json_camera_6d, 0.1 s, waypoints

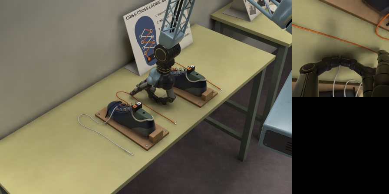R 52 15 1686, -11 72 69, -87 -41 28, 0, tips 0 -12 158, 30 114 166, 0 8 160, -30 114 166. Base. Camera 1087, -2 -77 -63
{"arm": {"position": [0.052, 0.015, 1.686], "rotation": [-0.479, 0.567, -0.670, -0.870, -0.407, 0.279], "gripper": 0.000, "thumb": [0.000, -0.012, 0.158], "index": [0.030, 0.114, 0.166], "middle": [0.000, 0.008, 0.160], "ring": [-0.030, 0.114, 0.166]}, "base": [0.000, 0.000, 0.000]}

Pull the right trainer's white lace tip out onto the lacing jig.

{"arm": {"position": [0.052, 0.017, 1.686], "rotation": [-0.480, 0.562, -0.673, -0.870, -0.405, 0.282], "gripper": 0.004, "thumb": [0.000, -0.018, 0.157], "index": [0.030, 0.124, 0.158], "middle": [0.000, 0.014, 0.159], "ring": [-0.030, 0.121, 0.160]}, "base": [0.000, 0.000, 0.000]}
